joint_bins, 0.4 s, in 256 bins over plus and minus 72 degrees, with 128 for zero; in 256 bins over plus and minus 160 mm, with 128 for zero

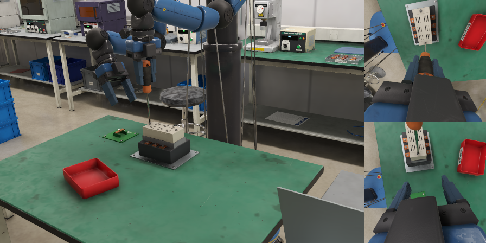R joints 18 5 103 32 -96 -81, 516 -235 166, 32 45 -83, 92 -37 15, 76. L joints -36 43 65 2 -108 85, 554 -134 246, -2 -3 -100, 75 -66 0, 32. Torso joints 830. Base. Camera 1668 281 560, -90 -25 -36, -25 97 -5

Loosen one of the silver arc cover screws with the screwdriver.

128 128 128 128 128 128 205 128 127 131 127 128 185 1 128 128 128 128
